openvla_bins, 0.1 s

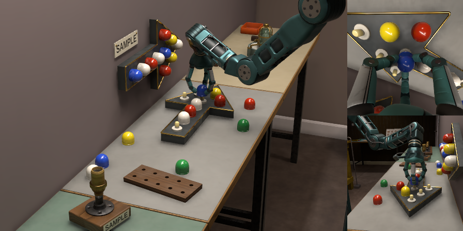R 108 -101 2199, 0 91 41, -37 38 -85, 35, tips 0 -25 152, 23 13 151, -22 13 152. Base. Camera 887, 0 -91 -41

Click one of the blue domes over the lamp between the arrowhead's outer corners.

128 132 130 128 128 128 34 128 128 128 128 128 128 128 128 128 128 128 128
